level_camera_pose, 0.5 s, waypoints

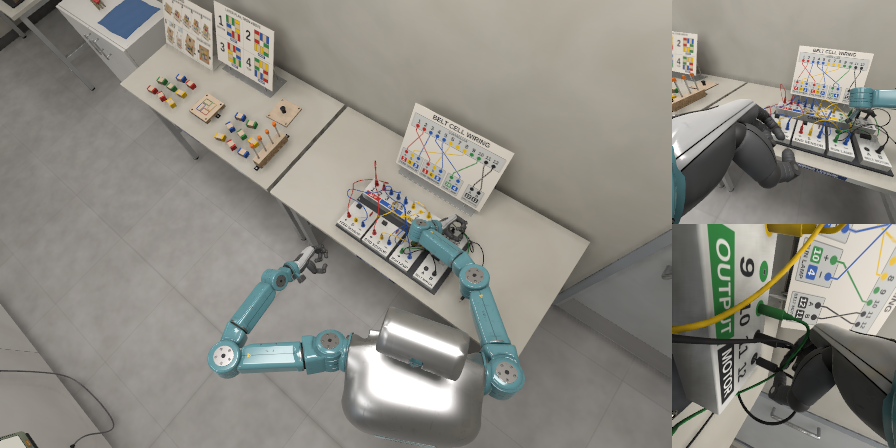R 319 1468 564, 76 53 -38, 45 0 89, 2, tips 17 31 107, 19 54 109, 6 43 74. L -203 1326 426, 71 71 -5, -7 0 -100, 9, tips 18 -30 106, 18 -64 108, 6 -43 74. Base. Camera 2387, -12 91 39, 99 13 0
R580867391576553462545500589002t500500500i500500500m500500500 L449832356571571495493500400009t500500500i500500500m500500500 B500500500

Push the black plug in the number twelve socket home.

R580869391575553462545500589000t501509496i502491494m500500497 L449831356571571495493500400009i500501500m500500499
